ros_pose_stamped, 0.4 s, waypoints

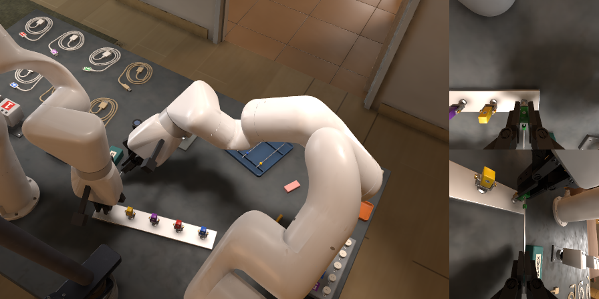R 282 145 802, -60 40 -70, -27 72 64, 1. L 157 114 807, 0 0 -100, -35 94 0, 11. Camera -185 -382 1763, 53 30 -79, 57 -82 7
right_pose: {position: {x: 0.2821, y: 0.1446, z: 0.8021}, orientation: {x: 0.237, y: -0.890, z: -0.293, w: 0.258}}
right_gripper: {position: 0.0008}
left_pose: {position: {x: 0.1571, y: 0.1143, z: 0.8067}, orientation: {x: 0.176, y: -0.984, z: -0.001, w: 0.000}}
left_gripper: {position: 0.0115}

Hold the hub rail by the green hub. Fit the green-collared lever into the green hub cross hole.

right_pose: {position: {x: 0.2721, y: 0.1414, z: 0.8023}, orientation: {x: 0.238, y: -0.890, z: -0.293, w: 0.257}}
right_gripper: {position: 0.0003}
left_pose: {position: {x: 0.1571, y: 0.1140, z: 0.8071}, orientation: {x: 0.175, y: -0.985, z: -0.001, w: 0.000}}
left_gripper: {position: 0.0000}
